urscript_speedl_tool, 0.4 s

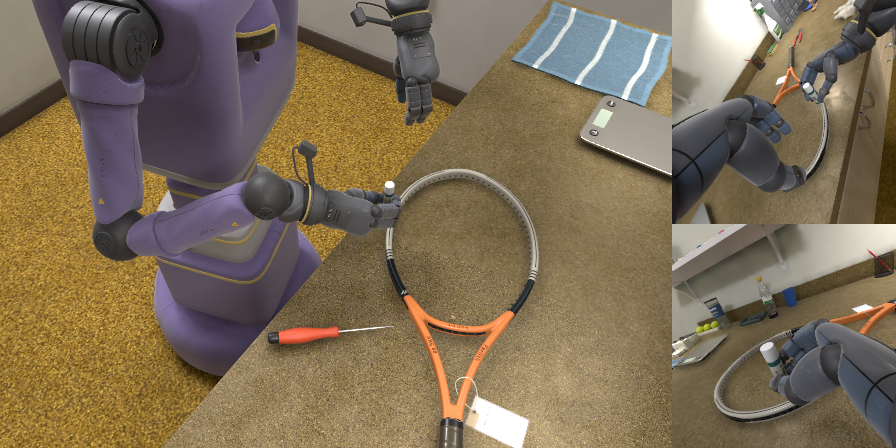R 83 688 592, 65 47 60, 70 -5 -72, 8, tips 16 29 105, 26 52 107, 7 52 107. L 123 606 735, 3 100 -4, -27 5 96, 44, tips 17 -10 105, 26 -70 106, 7 -70 106. Camera 777, 0 78 62, 100 0 0

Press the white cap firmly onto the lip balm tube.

speedl(in_tool([-0.098, 0.080, -0.181, -0.57, -0.04, 0.32]), a=5) # right
rq_move(255) # right
set_thumb([-0.003, 0.000, 0.000]) # right
set_index([0.000, 0.000, 0.000]) # right
set_middle([0.000, 0.000, 0.000]) # right
speedl(in_tool([-0.035, 0.087, -0.010, 0.01, -0.02, 0.00]), a=5) # left
rq_move(118) # left
set_thumb([0.000, 0.000, 0.000]) # left
set_index([0.000, 0.000, 0.000]) # left
set_middle([0.000, 0.000, 0.000]) # left
